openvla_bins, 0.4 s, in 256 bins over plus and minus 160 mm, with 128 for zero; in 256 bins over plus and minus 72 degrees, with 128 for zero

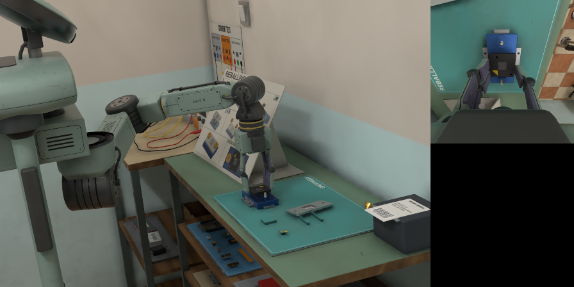R 109 103 1734, 11 95 28, -94 18 -27, 50. Camera 638, -11 -96 -27

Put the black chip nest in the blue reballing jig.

129 135 130 128 127 128 99
